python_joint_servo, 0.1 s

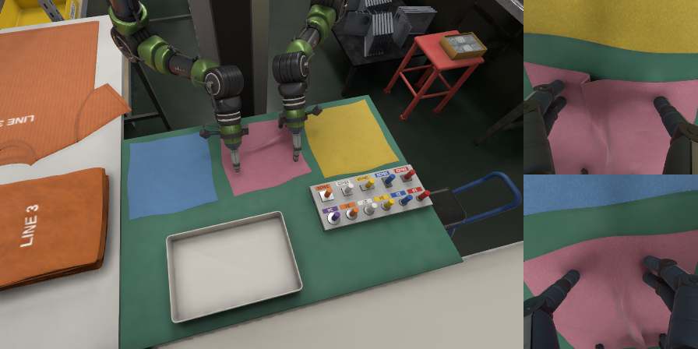R joints -39 -23 125 -26 -73 -136, 323 -79 21, -2 0 -100, -100 7 2, 81, tips 0 -49 146, 12 49 146, -12 49 146. L joints -37 -28 127 -25 -68 -140, 309 101 16, -1 0 -100, 100 1 -1, 114, tips 0 66 146, 12 -66 147, -12 -65 147. Torso joints 631. Base. Camera 758 -100 707, -45 11 -89, 23 97 0
right.servo_j([-0.686, -0.404, 2.181, -0.462, -1.279, -2.369])
right.gripper.move(0.081)
right.move_thumb(0.000, -0.049, 0.146)
right.move_index(0.012, 0.049, 0.146)
right.move_middle(-0.012, 0.049, 0.146)
left.servo_j([-0.644, -0.489, 2.216, -0.431, -1.183, -2.438])
left.gripper.move(0.114)
left.move_thumb(0.000, 0.066, 0.146)
left.move_index(0.012, -0.066, 0.147)
left.move_middle(-0.012, -0.065, 0.147)
torso.move(0.631)
base.move(0.000, 0.000, 0.000)

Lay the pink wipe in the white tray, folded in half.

right.servo_j([-0.685, -0.403, 2.181, -0.461, -1.280, -2.371])
right.move_thumb(0.000, -0.049, 0.145)
left.servo_j([-0.627, -0.480, 2.205, -0.414, -1.182, -2.458])
left.gripper.move(0.126)
left.move_thumb(0.000, 0.076, 0.146)
left.move_index(0.012, -0.077, 0.147)
left.move_middle(-0.012, -0.074, 0.147)
